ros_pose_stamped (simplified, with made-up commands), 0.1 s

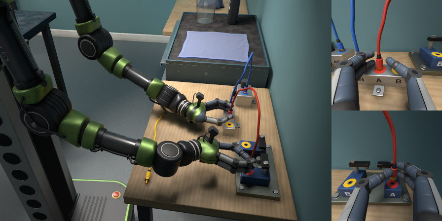R 687 -234 93, 99 -11 -10, -10 -99 12, 4, tips 0 6 138, 12 26 147, -12 27 147. L 666 1 60, 100 -2 -5, -2 -99 -13, 23, tips 0 6 144, 12 -35 147, -12 -33 147. Base. Camera 491 -807 688, -5 79 -61, 100 6 -1
right_pose: {position: {x: 0.6867, y: -0.2342, z: 0.0928}, orientation: {x: 0.741, y: 0.003, z: 0.667, w: 0.075}}
right_gripper: {position: 0.0038}
right_thumb: {thumb_x: 0.0000, thumb_y: 0.0057, thumb_z: 0.1378}
right_index: {index_x: 0.0115, index_y: 0.0263, index_z: 0.1472}
right_middle: {middle_x: -0.0115, middle_y: 0.0268, middle_z: 0.1474}
left_pose: {position: {x: 0.6663, y: 0.0009, z: 0.0598}, orientation: {x: -0.723, y: 0.053, z: -0.688, w: 0.038}}
left_gripper: {position: 0.0229}
left_thumb: {thumb_x: 0.0000, thumb_y: 0.0061, thumb_z: 0.1442}
left_index: {index_x: 0.0115, index_y: -0.0349, index_z: 0.1466}
left_middle: {middle_x: -0.0115, middle_y: -0.0330, middle_z: 0.1471}
base: {forward: 0.0000, left: 0.0000, turn_left: 0.000}

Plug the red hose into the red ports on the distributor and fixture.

right_pose: {position: {x: 0.6867, y: -0.2337, z: 0.0848}, orientation: {x: 0.741, y: 0.003, z: 0.667, w: 0.075}}
right_gripper: {position: 0.0000}
right_thumb: {thumb_x: 0.0000, thumb_y: 0.0275, thumb_z: 0.1210}
right_index: {index_x: 0.0115, index_y: -0.0079, index_z: 0.1316}
right_middle: {middle_x: -0.0115, middle_y: -0.0085, middle_z: 0.1318}
left_pose: {position: {x: 0.6663, y: 0.0009, z: 0.0597}, orientation: {x: -0.723, y: 0.053, z: -0.688, w: 0.038}}
left_gripper: {position: 0.0226}
left_thumb: {thumb_x: 0.0000, thumb_y: 0.0060, thumb_z: 0.1443}
left_index: {index_x: 0.0115, index_y: -0.0351, index_z: 0.1466}
left_middle: {middle_x: -0.0115, middle_y: -0.0333, middle_z: 0.1471}
